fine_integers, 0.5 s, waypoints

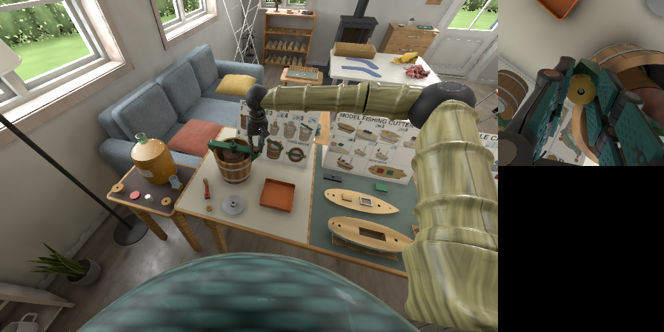R 734 -19 974, 0 0 -100, -16 99 0, 24. Base. Head 1 49. Camera 128 1 1539, 66 1 -75, 2 -100 0
73366,-1877,97359,2531,-31310,-1,2411,0,0,0,187,8539

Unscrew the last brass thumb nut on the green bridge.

73382,-1816,97316,12578,-28813,-10,44,26,1,2,187,8539
